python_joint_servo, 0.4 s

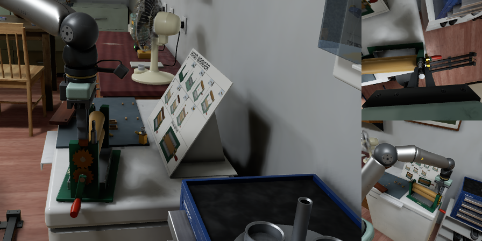R joints 39 32 -4 74 3 74 -34, 485 -386 178, 1 0 -100, -14 -99 0, 14. Torso joints 458. Base. Camera 489 -1316 563, 21 91 -36, 98 -21 6
arm.servo_j([0.678, 0.552, -0.064, 1.296, 0.044, 1.287, -0.599])
arm.gripper.move(0.014)
torso.move(0.458)
base.move(0.000, 0.000, 0.000)

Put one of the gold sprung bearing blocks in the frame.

arm.servo_j([0.676, 0.553, -0.064, 1.301, 0.042, 1.282, -0.597])
arm.gripper.move(0.000)
